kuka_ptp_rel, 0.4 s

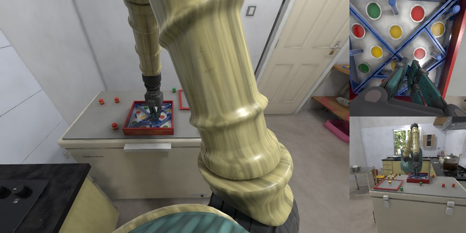R joints 153 -2 -20 122 20 -34 22, 603 -366 913, 1 0 -100, -82 -57 -1, 11. Torso joints 528. Base. Head -43 40. Camera 113 -58 1386, 57 -52 -64, -68 -74 0

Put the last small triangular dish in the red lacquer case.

PTP_REL {A1 -0.12, A2 0.05, A3 -0.02, A4 -0.04, A5 0.00, A6 0.06, A7 -0.02}
GRIP(25.6)
